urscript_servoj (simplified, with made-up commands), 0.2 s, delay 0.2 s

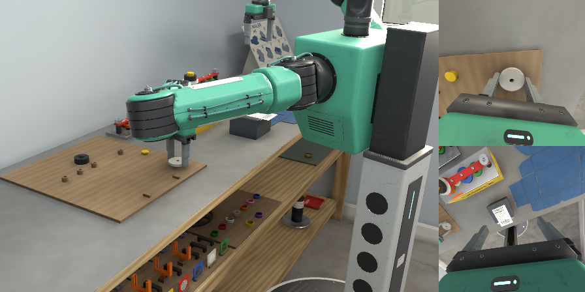R joints 121 34 -93 107 -62 96 -106, 488 -111 1185, 0 0 -100, 0 -100 0, 110. L joints 79 80 -92 133 80 -82 -38, 394 359 890, 0 0 -100, -100 2 0, 55. Torso joints 610. Base. Camera -630 1278 1496, 63 -68 -38, -72 -69 3
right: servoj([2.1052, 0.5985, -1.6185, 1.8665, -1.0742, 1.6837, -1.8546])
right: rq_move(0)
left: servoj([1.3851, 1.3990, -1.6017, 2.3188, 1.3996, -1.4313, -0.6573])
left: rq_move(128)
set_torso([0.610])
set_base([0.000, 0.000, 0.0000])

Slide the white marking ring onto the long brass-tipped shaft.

right: servoj([2.1093, 0.5967, -1.6159, 1.8599, -1.0695, 1.6894, -1.8571])
left: servoj([1.5319, 1.2460, -1.6016, 2.1493, 1.5206, -1.5126, -0.6333])
left: rq_move(151)
set_torso([0.606])
set_base([0.000, 0.000, 0.0001])
